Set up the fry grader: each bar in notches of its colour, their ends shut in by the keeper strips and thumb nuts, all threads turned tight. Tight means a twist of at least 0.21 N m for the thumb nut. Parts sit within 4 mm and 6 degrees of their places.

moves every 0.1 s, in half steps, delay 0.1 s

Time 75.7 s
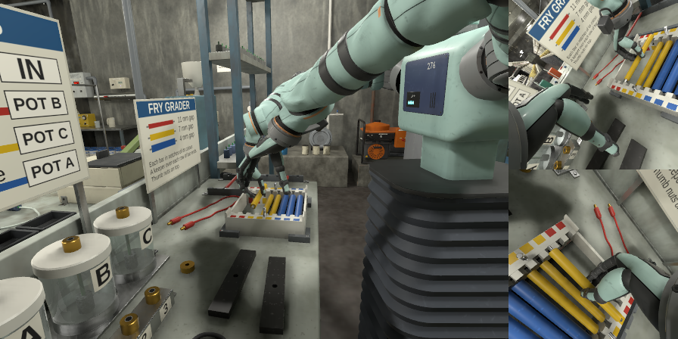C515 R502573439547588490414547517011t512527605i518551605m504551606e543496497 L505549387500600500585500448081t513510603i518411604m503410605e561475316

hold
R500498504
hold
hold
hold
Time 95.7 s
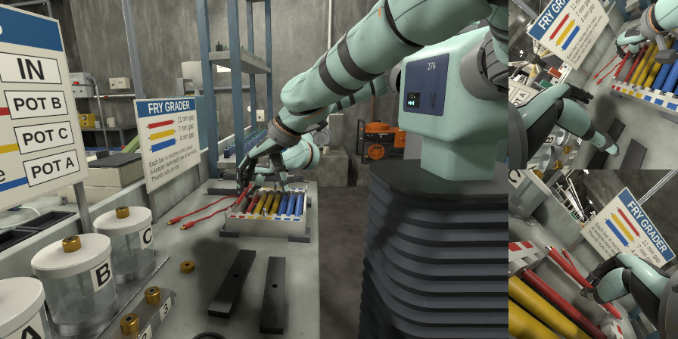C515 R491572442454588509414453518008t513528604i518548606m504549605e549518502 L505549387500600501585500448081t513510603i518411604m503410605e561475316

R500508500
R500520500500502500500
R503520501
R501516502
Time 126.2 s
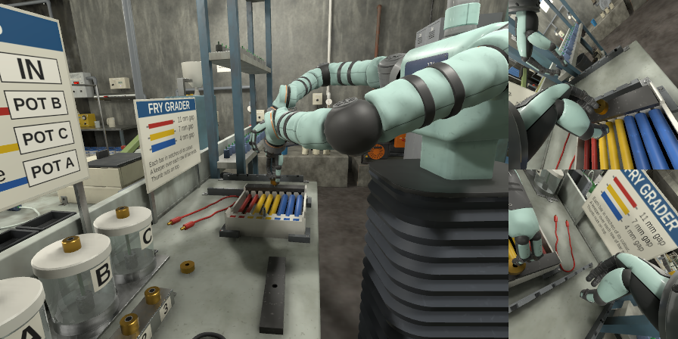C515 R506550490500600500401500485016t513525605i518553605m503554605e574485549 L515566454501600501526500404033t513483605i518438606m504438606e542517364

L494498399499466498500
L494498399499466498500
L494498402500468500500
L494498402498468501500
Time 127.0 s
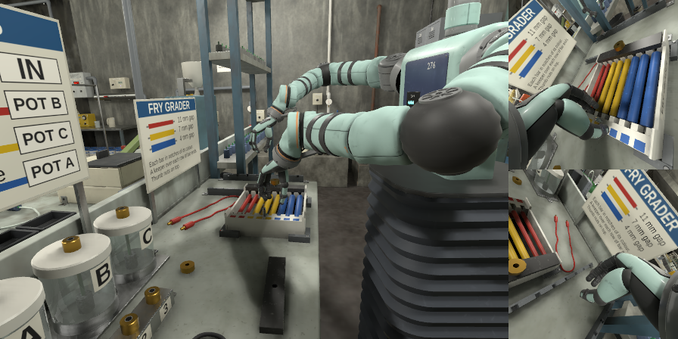C515 R506550490500600500401500485016t513525605i518553605m503554605e574485549 L511565410501600502571500429033t513483605i518438606m504438606e555515327

L494498402499466498500
L493498404497466499500
L492496403498466501500
L494498402498468501500
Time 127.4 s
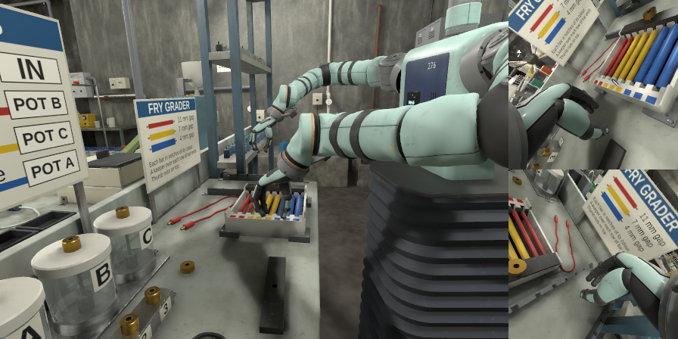C515 R506550489500600500401500485016t513525605i518553605m503554605e574485549 L510565390501600501585500447033t513483605i518438606m504438606e566511314

L494498402498468501500
L493502404500466500500
L493512412500468500500
L496534431497472499500
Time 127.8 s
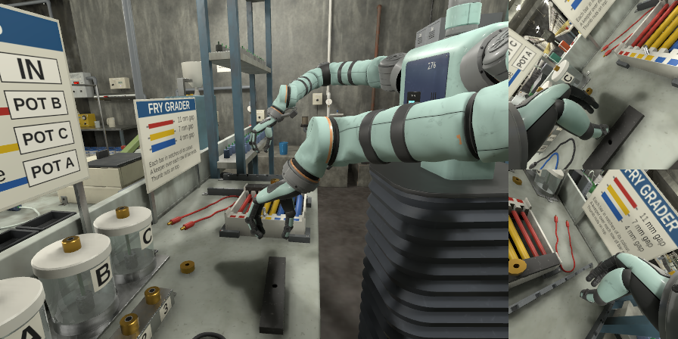C515 R506550489500600500401500485016t513525605i518553605m503554605e574485549 L508566366500600502596500474033t513483605i518438606m504438606e577506305

L498554456497478499500
L500556481498486501500
L501544497
L503522501500498500500
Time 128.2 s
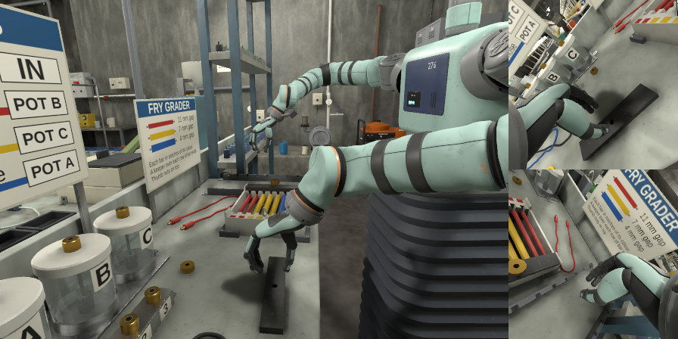C515 R506550489500600500401500485016t513525605i518553605m503554605e574485549 L507578358500600501599500487033t513483605i518438606m504438606e580510303

L503506501
hold
hold
L503512501498500501500t500502500i500498500m500498500
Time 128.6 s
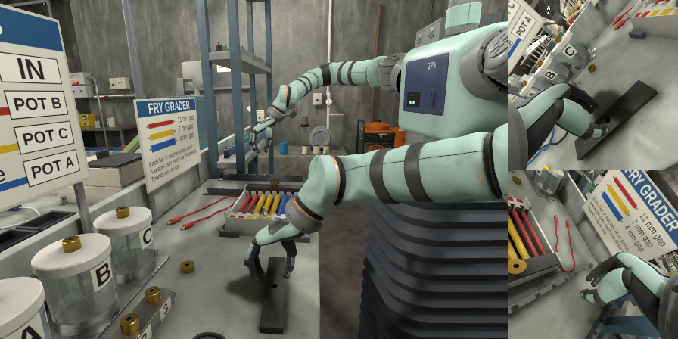C515 R506550489500600500401500485016t513525605i518553605m503554605e574485549 L507580358501600501599500488033t513483605i518438606m504438606e580512304

L504528502t500506500i500494500m500494500
L502530503
L503526501
L503514501
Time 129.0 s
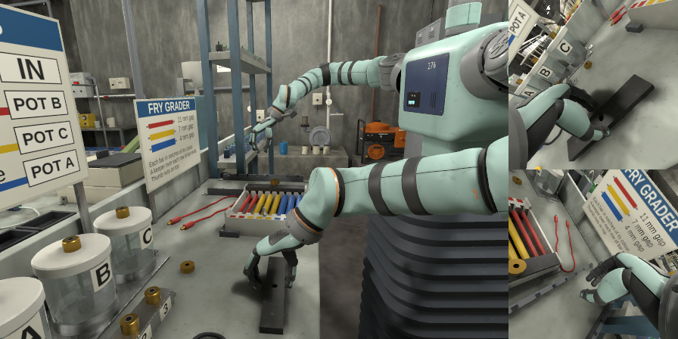C515 R506550489500600500401500485016t513525605i518553605m503554605e574485549 L507586358500600500599500488043t513488605i518433606m504433606e580516305

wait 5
L502498499
hold
hold
hold
Lt500494500i500505500m500506500
hold
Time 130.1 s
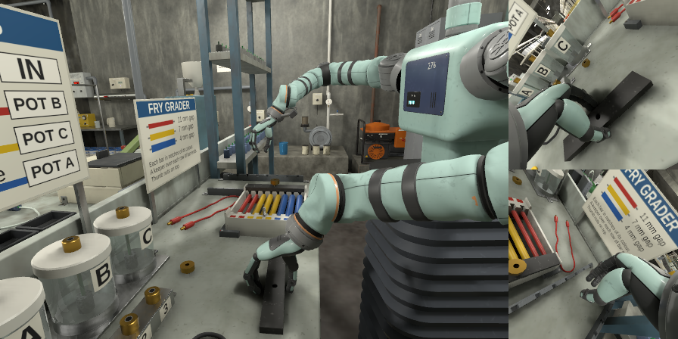C515 R506550489500600500401500485016t513525605i518553605m503554605e574485549 L507587358500600500599500488045t513489605i518432606m504432606e581517306

Lt500494500i500505500
Lt500495500i500506500m500506500
Lt500501500i500506500m500506500
Lt500499499i500502499m500501499
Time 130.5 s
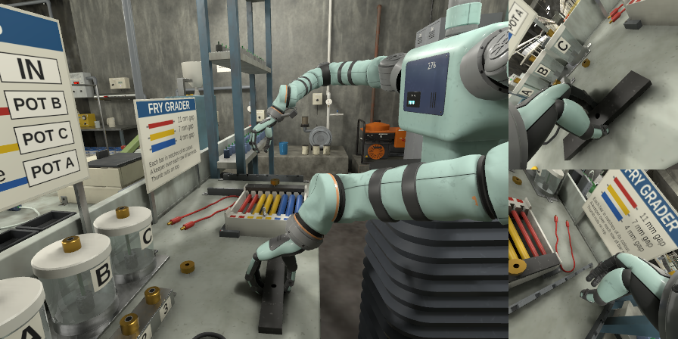C515 R506550489500600500401500485016t513525605i518553605m503554605e574485549 L507587358500600500599500488034t513484605i518437606m504438606e581517306

Lt500493499i500503499m500500499
Lt501487498i500504499m500500499
L503482501500502500500m500502499
L503456501498506501500i500506499m500504499e495466489
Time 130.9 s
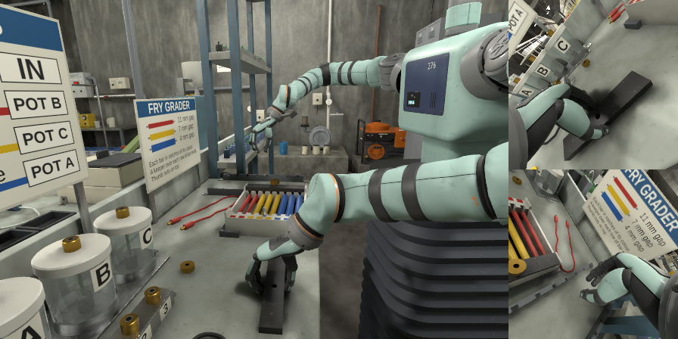C515 R506550489500600500401500485016t513525605i518553605m503554605e574485549 L507587358500600500599500488033t513484604i518439605m503438605e581517306

L501430502501508502500i499507498
L502412503500512500500
L502412518500524500500
L501426542500540500500
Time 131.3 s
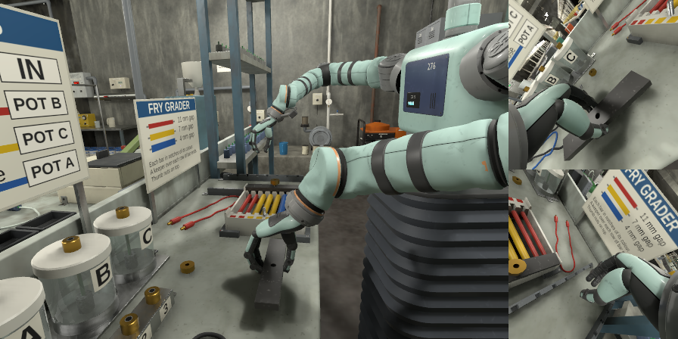C515 R506550489500600500401500485016t513525605i518553605m503554605e574485549 L507574358499600500598501482032t513483604i518439605m503438605e580507303

L500446562500554500500
L498472575502562499500
L498490582502564499500
L499494584500564500500
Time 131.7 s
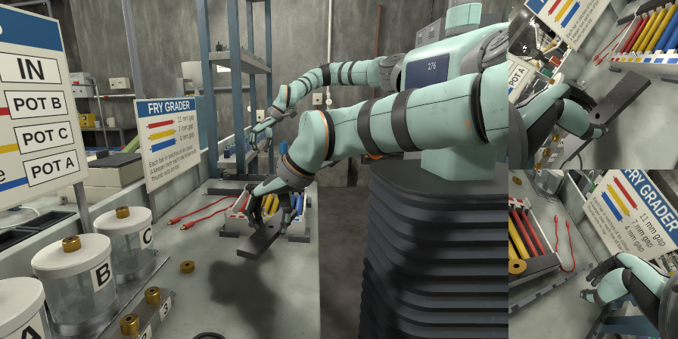C515 R506550489500600500401500485016t513525605i518553605m503554605e574485549 L507563370500600500584500446032t513483605i517439605m503439605e575501305

L501496583500564500500
L499496584501566502500
L499496584501566502500
L500496581500564500500
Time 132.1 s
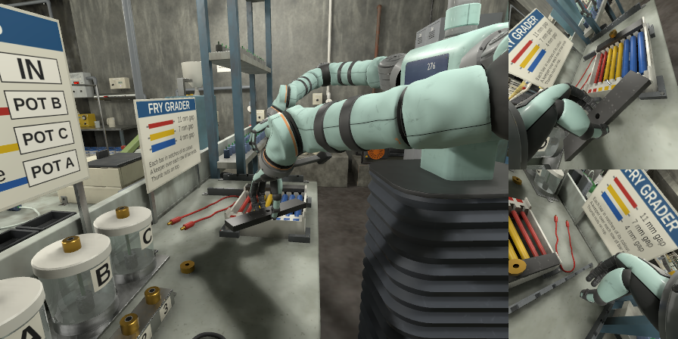C515 R506550489500600500401500485016t513525605i518553605m503554605e574485549 L506563386500600500554500416032t513483605i517439605m503439605e563505314

L500496581500564500500
L500496581501564502500
L502504565501554502500
L503518538500540500500
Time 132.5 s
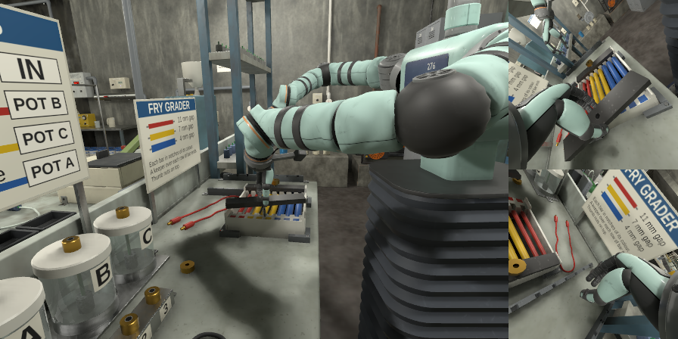C515 R506550490500600500401500485016t513525605i518553605m503554605e574485549 L505563407500600500500500400032t513483605i517439605m503439605e551510330

L503520515500524500500
L504508502501510502500
hold
Lt499490498i500507499
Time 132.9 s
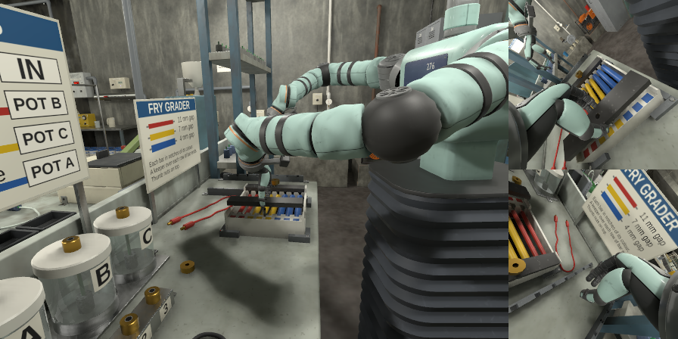C515 R506550490500600500401500485016t513525605i518553605m503554605e574485549 L505566413500600501479501402032t513483605i517439605m503439605e548514338

hold
hold
L497506499
L496514498497502499500
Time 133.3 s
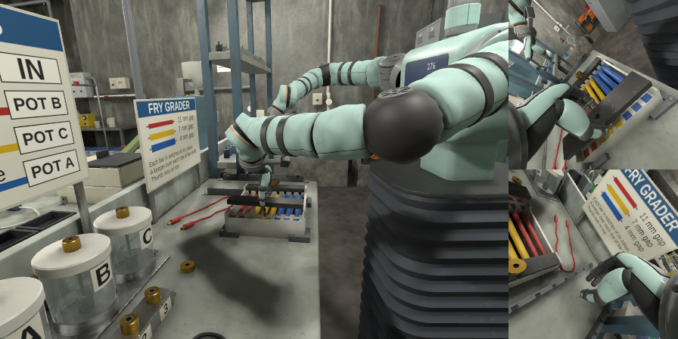C515 R506550490500600500401500485016t513525605i518553605m503554605e574485549 L505566413500600501480501402032t512483604i517439605m503438605e548514338

L499514498
L502514499
L502516499
L502516499
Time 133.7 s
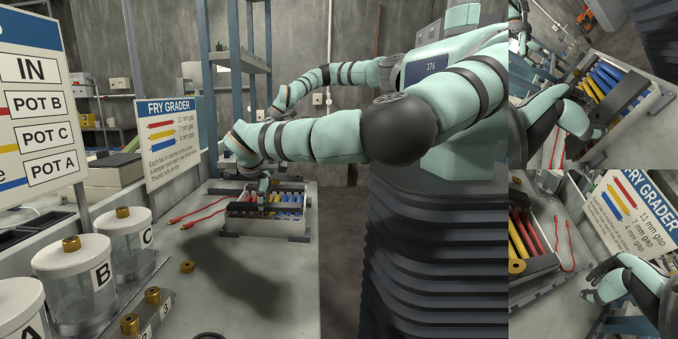C515 R506550490500600500401500485016t513525605i518553605m503554605e574485549 L505570412500600500479500402032t512483604i518439605m503438605e548516340

L502516499
L502514499
L502508499t502490498i500506499
hold
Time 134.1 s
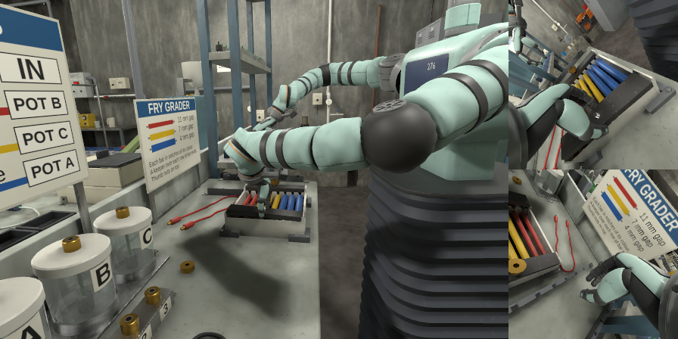C515 R506550490500600500401500485016t513525605i518553605m503554605e574485549 L505574412500600500479500402032t512483604i518439605m503439605e548518341

hold
L502496499
Lt500492499i500505500m500503500
Lt500497500i500502500m500501500
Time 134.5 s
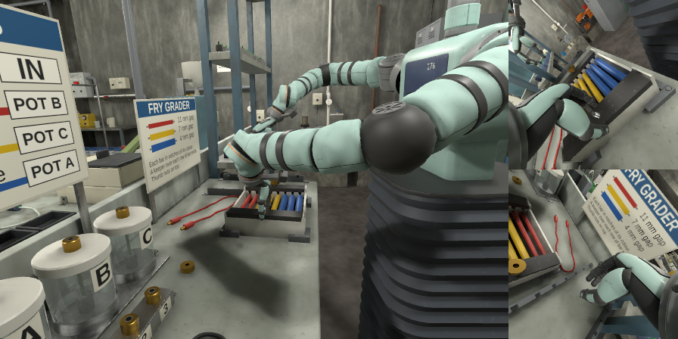C515 R506550490500600500401500485016t513525605i518553605m503554605e574485549 L505575412500600500479500402032t513483604i518439605m503439605e549518341

L502496499t500501500i500499500m500499500
Lt500501500
Lt500502500i500498500m500498500
Lt500502500i500498500m500497500
Lt500504500i500496500m500496500
Lt500503500
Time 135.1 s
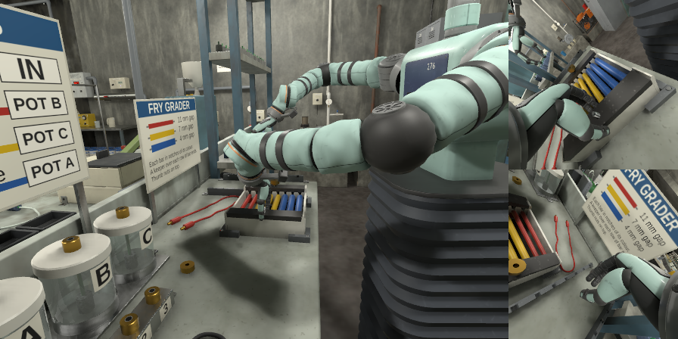C515 R506550490500600500401500485016t513525605i518553605m503554605e574485549 L505575412500600500479500402038t513486605i518436606m503436606e549518341

hold
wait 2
L502496499
L502490499501498502500
L502466499501492502500
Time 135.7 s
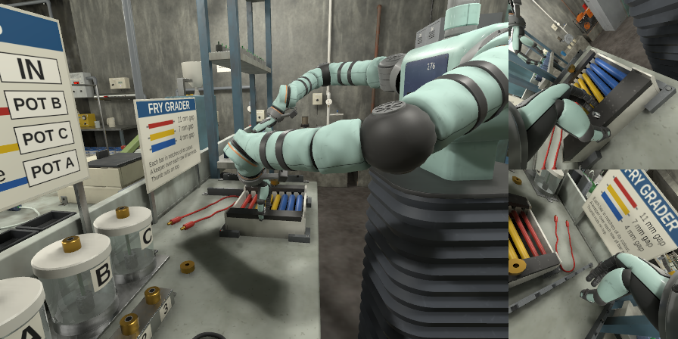C515 R506550490500600500401500485016t513525605i518553605m503554605e574485549 L505575412500600500479500402043t513488605i518433606m503433606e548518341

L498446494500484500500
L478454476500462500500
L455472455500442500500
L441486443500434500500
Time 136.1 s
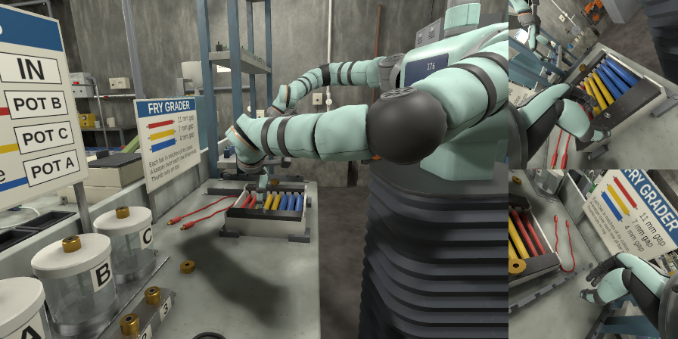C515 R506550490500600500401500485016t513525605i518553605m503554605e574485549 L502566410499600500495499400043t513488605i518433606m503433606e549513336

L435494440500434500500
L434498438500434500500e505480482
L434498438501432502500e503478486
L435496440499432503500
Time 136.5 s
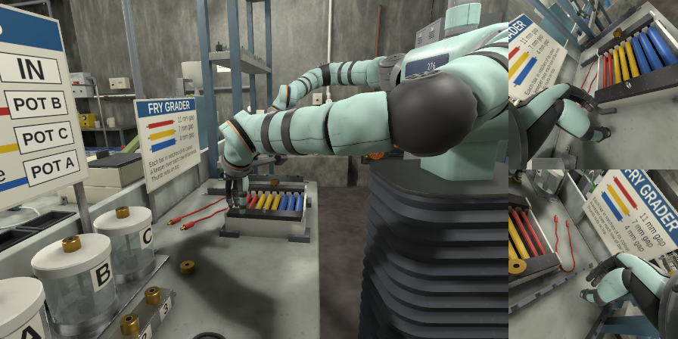C515 R506550489500600500401500485016t513525605i518553605m503554605e574485549 L488565397501600499544499410043t513488605i518433606m503433606e551509329

L435498440498432501500
L432500439500432500500
L436506441499434503500
L447526451499440503500
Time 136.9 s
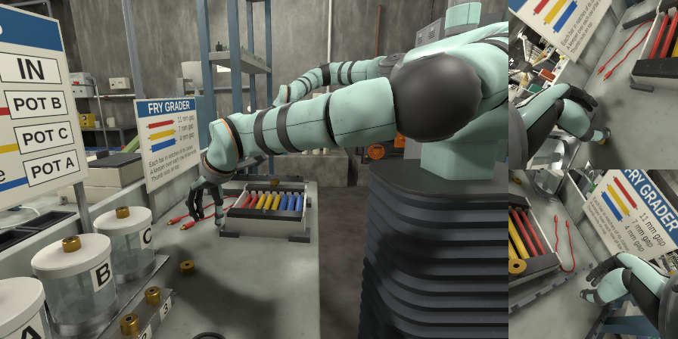C515 R506550490500600500401500485016t513525605i518553605m503554605e574485549 L473565384501600500583499444043t513488605i518433606m503433606e550505329

L460548464498452501500
L479556478498468501500
L496550493498484501500
L502530499
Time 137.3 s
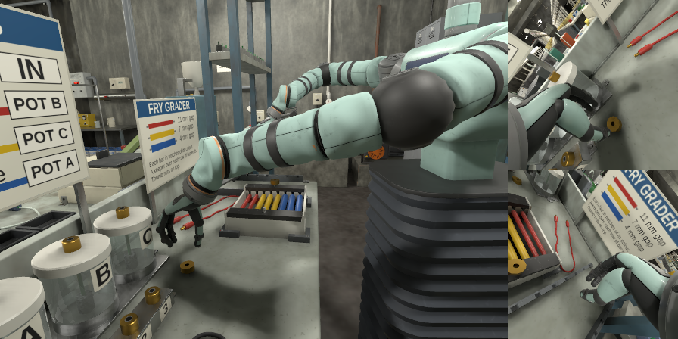C515 R506550490500600500401500485016t513525605i518553605m503554605e574485549 L463574375501600500597499478043t513488605i518433606m503433606e548509335

L503508501
hold
hold
L503514501t500499500m500501500
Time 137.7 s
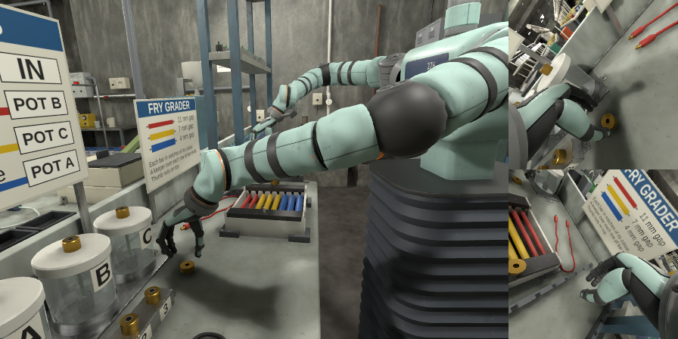C515 R506550490500600500401500485016t513525605i518553605m503554605e574485549 L463579375500600500598500480043t513488605i518433606m503433606e548512337

L504532502
L503534501
L504526500
L504514500
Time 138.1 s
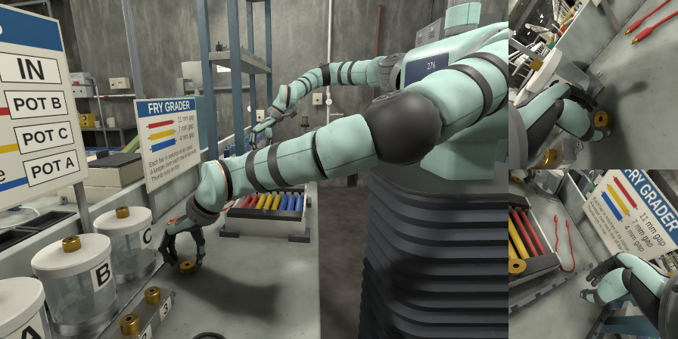C515 R506550490500600500401500485016t513525605i518553605m503554605e574485549 L463584375501600500598499480042t513488605i518433606m503434606e548515339

hold
hold
hold
Rt500495500i500505500m500505500 Lt500495500i500505500m500506500
Rt500489500i500511500m500511500
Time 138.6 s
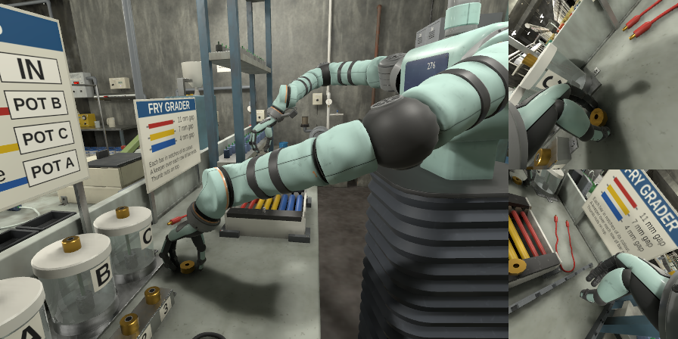C515 R506550490500600500401500485016t513525605i518553605m503554605e574485549 L464587375500600500598500480041t513488605i518433606m503434606e548516340

Rt500488500i500512500m500512500 Lt500495500i500506500m500506500
Rm500508500 Lt500496500i500506500m500506500
L503496501t500496500i500506500m500506500
Lt500496500i500506500m500506500
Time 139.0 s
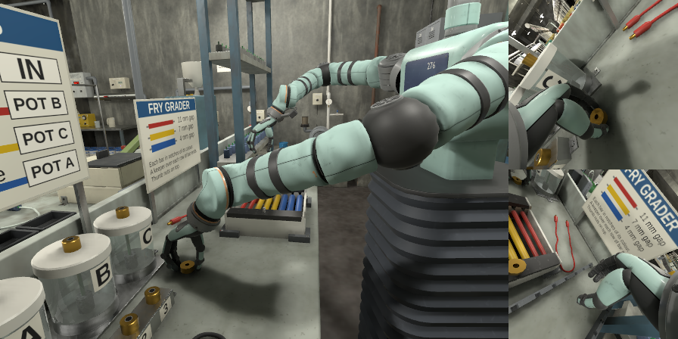C515 R506550490500600500401500485038t513514605i518565605m503565605e574485549 L464587375500600500598500480030t513482605i518440606m503441606e548516340

Lt500495500i500506500m500506500
Lt500497499i500502499m500502499
Lt500493498i500504498m500502498
Lt501488497i499506498m500503498
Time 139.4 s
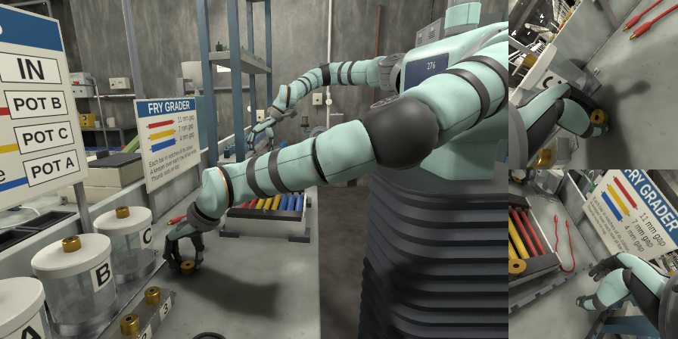C515 R506550490500600500401500485040t512513605i518566605m503566605e574485549 L464586375500600500598500480024t513482605i518444606m503445606e548516340

R504498495500492500500 L502482499501500502500t501487497
R506498491500476500500 L502456499501502502500t500492498i499504499m500503499
R509496485500460500500 L504432500500506500500
R510496479500448500500 L506412501500510500500t500493499e495450474
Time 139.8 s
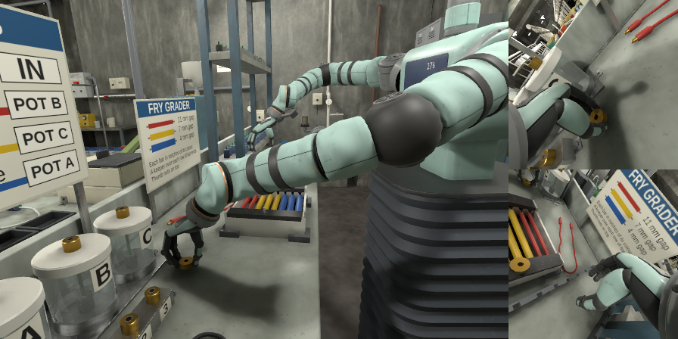C515 R506550489500600500402500480040t512513605i518566605m503566605e575485549 L463584375500600500598500480023t513480604i518444605m503445605e549514338

R511496476500440500500 L518410512500520500500t500492499i500505499
R511496476500438500500 L536422529500534500500t500490498i500506499m501504499
R511496476500438500500 L554444546500546500500t500489497i500507498
R511498476500436500500 L570472560502556499500
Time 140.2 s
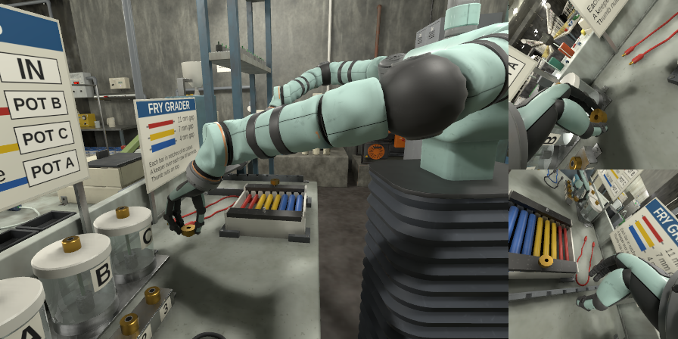C515 R508550484500600500422500438040t512513605i518566605m503566605e575484549 L467565379499600499593501464023t513480604i518444605m503445605e549504330

R511498476500436500500 L578490566502562499500
R513498475500436500500 L581498567502562499500m500505498
R511498474500438500500 L579498568501562497500
R511498474500438500500 L581498569501564497500
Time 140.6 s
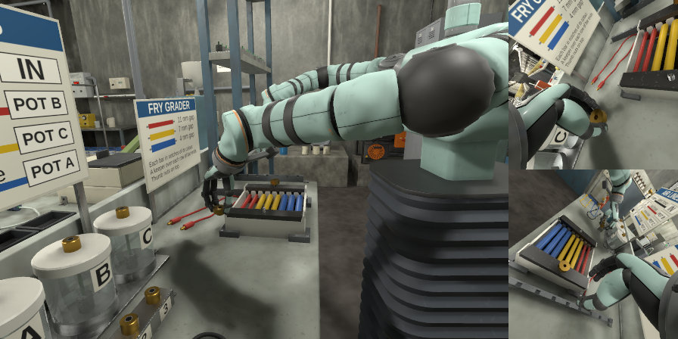C515 R510550479500600500460500409040t512513605i518566605m503566605e571489547 L483562392499600500569501427023t513480604i518445605m504445606e552504327

R513498472500436500500 L581498569502564499500
R513498472500436500500 L579498568502562499500
R512498471500438500500 L566500558502554499500
R512498471500440500500 L543504537502542499500
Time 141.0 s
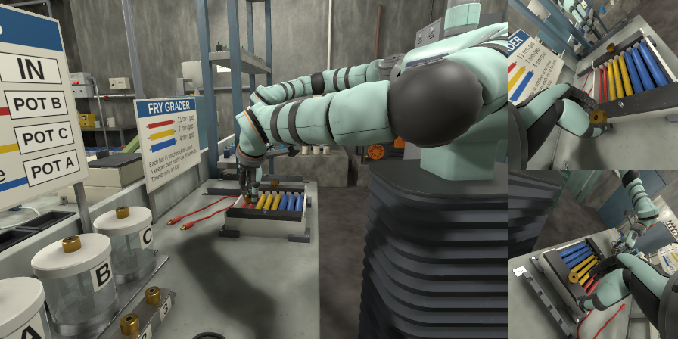C515 R512550473500600500507500400040t512513605i518566605m503566605e564494540 L500562408499600500528500404023t513480604i518445605m503445605e551507329

R512500471501440502500e459506451 L524504518502528499500
R513506472503440501500 L512502507
R511518474502444499500 Lt500491499i500505499m500504499
R511534476500448500500 Lt500493499i500504499m500503499
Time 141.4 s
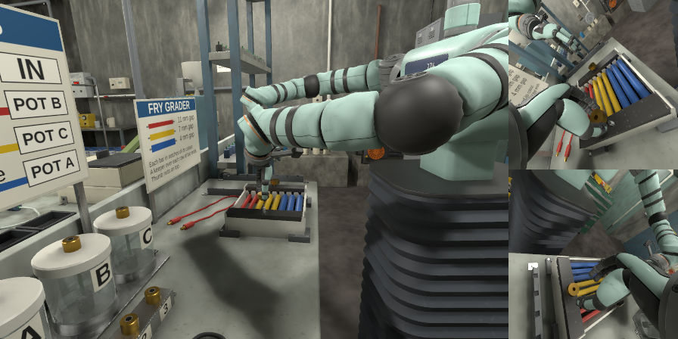C515 R515551467500600500552500414040t512513605i518566605m503566605e556497530 L505563413500600501506501400023t513480604i518445605m503445605e550510332

R509544485501458502500
R506546494501474502500
R504534500500488500500
R503512501500496500500
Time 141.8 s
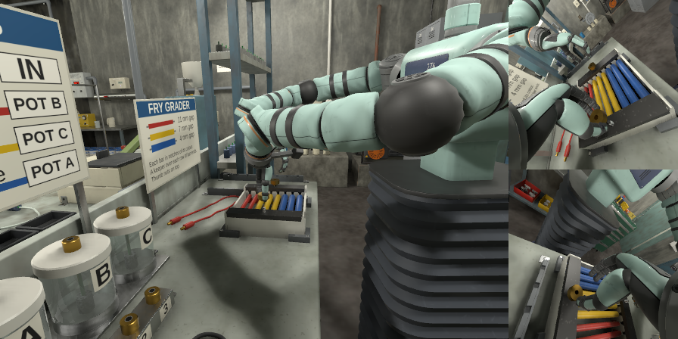C515 R516561463500600500576500435040t512513605i518566605m503566605e551503521 L505563413500600501507501400023t513480604i518445605m503445605e550510332

R503500501
hold
hold
L503508501497500499500
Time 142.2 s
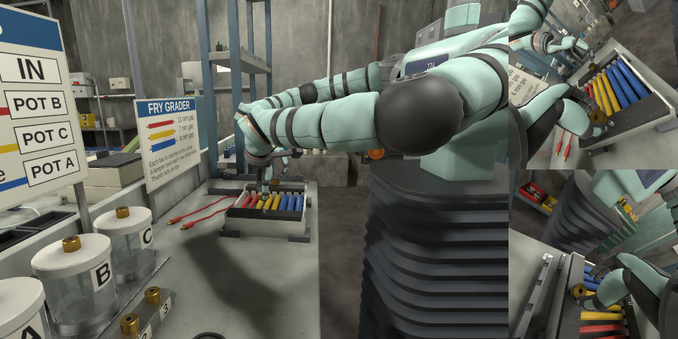C515 R516563463500600500577500436040t512513605i518566605m503566605e551504520 L505563413500600501507501400023t513480604i518445605m503445605e550510332

L503520501494500499500
L503522501
L503518501
L503514501
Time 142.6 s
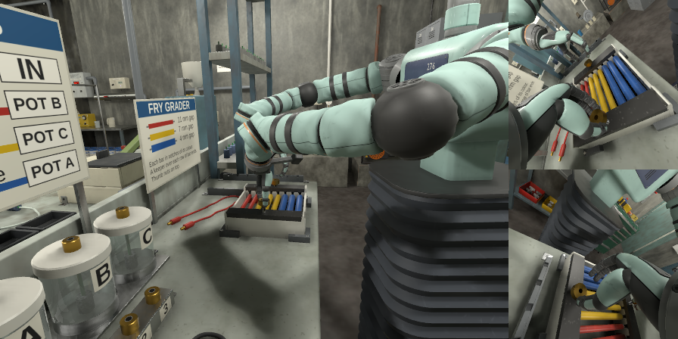C515 R516563463500600500577500436040t512513605i518566605m503566605e551504520 L505567413501600499507499400023t513480604i518445605m503445605e549512334

L503512501
L503506501
hold
hold
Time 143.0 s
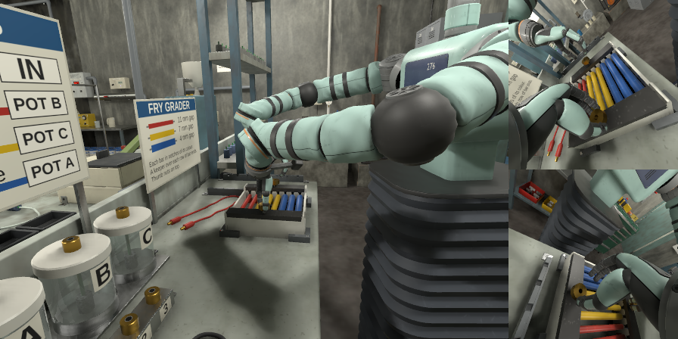C515 R516563463500600500577500436040t512513605i518566605m503566605e551504520 L505570413501600499507499400023t513480604i518445605m503445605e550513334

hold
R502514499
R502530499
R500532500
R502524499
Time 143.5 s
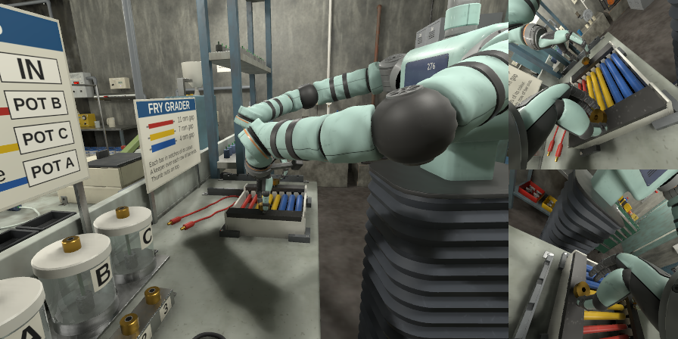C515 R516566463500600500577500436040t512513605i518566605m503566605e551506519 L505570413501600499507499400023t513480604i518445605m503445605e550514334

R503514501500500500500
hold
hold
hold
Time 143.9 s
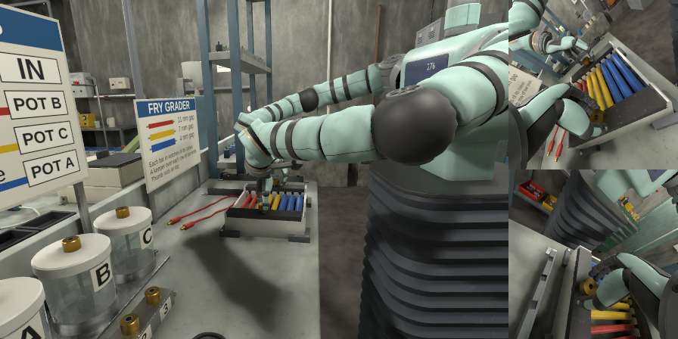C515 R516570463500600500577500436040t512513605i518566605m503566605e551509518 L505570413501600499507499400023t513480604i518445605m503445605e550513334

hold
hold
R502496499
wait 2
R503496501
hold
Rt500504500i500497500m500497500 L502498499500506500500
R501496502t500507500i500495500m500495500 L502498499500526500500t501493499i499502500
Ri500495500m500495500 L503498498500548500500t501494499
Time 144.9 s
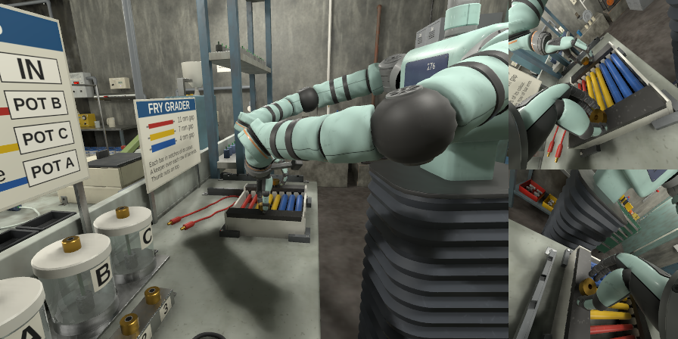C515 R516570463500600500577500436040t513513605i518566605m503566605e551509518 L505570413501600499505499400023t513480604i518445605m503445605e550514335

R503496501t500506500i500495500m500495500 L502498499500560500500t500494499
Rt500505500i500495500m500495500 L502498499500562500500t499495499
Rt500500499i500495500m500495500 L502498499498562501500t498495499i500503499
R502498499500502500500t500499500i500495500m500495500 L502498499498560501500t497495499i500504499
